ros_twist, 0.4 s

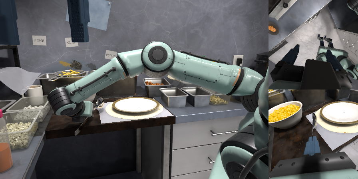R 548 -57 930, 34 -79 -51, -92 -40 0, 2. L 242 300 1222, 0 0 -100, 0 -100 0, 94. Camera 8 468 1214, 51 -82 -25, -85 -53 -2

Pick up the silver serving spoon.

right_twist: {linear: {x: 0.031, y: -0.110, z: 0.011}, angular: {x: 0.04, y: 0.01, z: 0.59}}
right_gripper: {position: 0.000}
left_twist: {linear: {x: 0.000, y: 0.000, z: 0.000}, angular: {x: 0.00, y: 0.00, z: 0.00}}
left_gripper: {position: 0.094}
